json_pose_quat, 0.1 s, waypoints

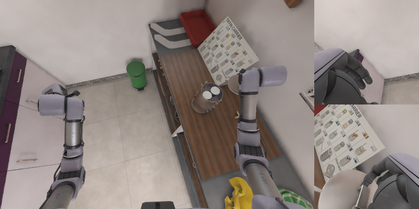R 549 -481 291, 1 0 -100, 77 -63 1, 21, tips 13 21 124, 22 69 126, 5 45 63, -12 43 56, -28 40 51. L 499 460 295, 18 18 -97, -71 -66 -26, 32, tips 16 -23 125, 23 -71 125, 5 -70 125, -13 -71 122, -33 -72 109. Base. Camera 216 -2 856, 36 -1 -93, -3 -100 0
{"right": {"position": [0.549, -0.481, 0.291], "rotation": [0.002, 0.904, 0.427, 0.003], "gripper": 0.021, "thumb": [0.013, 0.021, 0.124], "index": [0.022, 0.069, 0.126], "middle": [0.005, 0.045, 0.063], "ring": [-0.012, 0.043, 0.056], "little": [-0.028, 0.040, 0.051]}, "left": {"position": [0.499, 0.460, 0.295], "rotation": [0.119, -0.908, 0.398, -0.048], "gripper": 0.032, "thumb": [0.016, -0.023, 0.125], "index": [0.023, -0.071, 0.125], "middle": [0.005, -0.070, 0.125], "ring": [-0.013, -0.071, 0.122], "little": [-0.033, -0.072, 0.109]}, "base": [0.000, 0.000, 0.000]}

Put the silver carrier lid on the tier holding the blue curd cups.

{"right": {"position": [0.532, -0.401, 0.291], "rotation": [0.001, 0.951, 0.310, -0.001], "gripper": 0.006, "thumb": [0.020, 0.050, 0.115], "index": [0.020, 0.041, 0.115], "middle": [0.005, 0.044, 0.064], "little": [-0.027, 0.039, 0.051]}, "left": {"rotation": [0.119, -0.909, 0.397, -0.045], "gripper": 0.033, "thumb": [0.015, -0.023, 0.125], "ring": [-0.013, -0.070, 0.122]}}
